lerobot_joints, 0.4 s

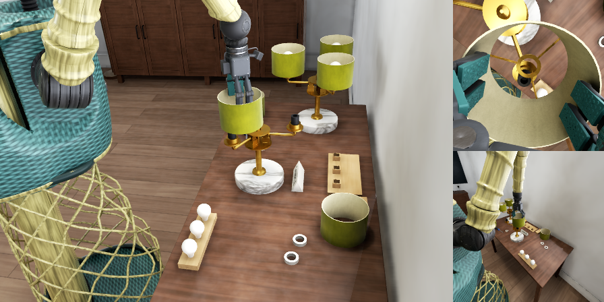R joints 163 20 -1 130 -34 -37 35, 542 -316 372, 0 -1 -100, -25 -97 1, 97. Torso joints 688. Base. Camera 0 -1370 937, 35 77 -53, 89 -46 -7
{"j1.pos": 163.2, "j2.pos": 20.5, "j3.pos": -1.3, "j4.pos": 130.2, "j5.pos": -34.2, "j6.pos": -36.6, "j7.pos": 35.4, "grip.pos": 87, "t1.pos": 688.2, "forward.pos": 0.0, "left.pos": 0.0, "turn_left.pos": 0.0}

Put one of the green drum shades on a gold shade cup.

{"j1.pos": 164.5, "j2.pos": 19.7, "j3.pos": -2.0, "j4.pos": 133.1, "j5.pos": -34.3, "j6.pos": -34.8, "j7.pos": 36.0, "grip.pos": 88, "t1.pos": 688.3, "forward.pos": 0.1, "left.pos": 0.0, "turn_left.pos": 0.0}
